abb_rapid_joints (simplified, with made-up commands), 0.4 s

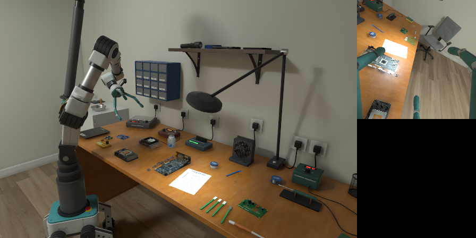R joints 165 3 -113 117 -61 114 59, 378 -127 1091, 35 -82 -46, -91 -41 2, 155, tips 0 -84 200, 73 42 200, -73 42 200. Torso joints 194. Base. Camera 249 -1413 1415, 30 91 -29, 95 -31 2
MoveAbsJ [165.2,2.7,-113.3,116.7,-61.5,113.5,59.0], v10, fine, tool0;
g_MoveTo 155.2;
Set_thumb [0.0,-84.0,199.7];
Set_index [72.7,42.1,199.9];
Set_middle [-72.7,42.1,199.9];
Set_torso [194.2];
Set_base [0.0,0.0,0.0];

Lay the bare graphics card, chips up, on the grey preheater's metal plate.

MoveAbsJ [155.5,7.9,-116.3,115.4,-73.9,107.3,40.6], v300, fine, tool0;
g_MoveTo 121.9;
Set_thumb [0.0,-65.6,199.8];
Set_index [57.0,33.3,199.9];
Set_middle [-57.0,33.3,199.9];
